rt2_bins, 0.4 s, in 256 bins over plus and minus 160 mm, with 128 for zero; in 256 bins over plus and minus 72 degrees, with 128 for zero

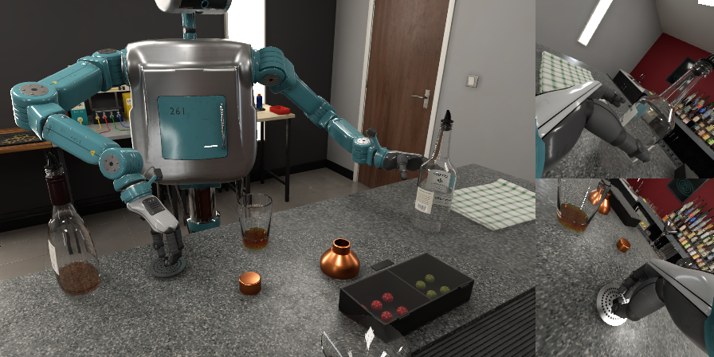R 516 -41 34, 0 0 -100, 71 70 0, 22, tips 15 28 125, 21 66 125, 4 65 125. L 340 627 126, 99 0 -15, -1 -100 -1, 96, tips 15 10 124, 21 -101 126, 4 -103 125. Base. Camera 1238 104 496, -92 10 -37, 11 99 0

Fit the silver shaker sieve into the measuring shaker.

0 128 129 123 128 128 128 236 128 132 128 128 124 128 128 124 128 100 111 131 138 136 110 88 128 118 127 128 140 127 128 140 128 128 128 128
